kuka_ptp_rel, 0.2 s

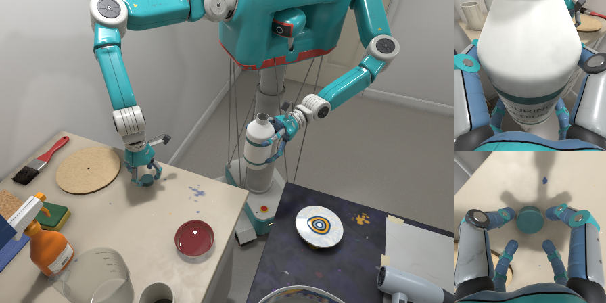R joints 17 96 -52 92 -83 54 -142, 305 -617 39, 0 1 -100, 80 -60 0, 54, tips 0 -34 123, 34 0 123, 0 34 123, -34 0 123. L joints 69 0 -88 66 -120 -2 -35, 395 -277 126, 11 -96 -27, -68 -27 68, 102, tips 0 58 123, 58 0 123, 0 -58 124, -58 0 124. Torso joints 584. Camera 953 -634 760, -64 29 -72, 40 92 2

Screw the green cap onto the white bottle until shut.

R: PTP_REL {A1 1.86, A2 -1.85, A3 -3.24, A4 -1.28, A5 -1.51, A6 -1.27, A7 0.69}
L: PTP_REL {A1 0.00, A2 0.02, A3 0.20, A4 0.13, A5 -0.04, A6 0.23, A7 -0.04}
L: GRIP(87.5)
SET_torso({t1 -1.1})
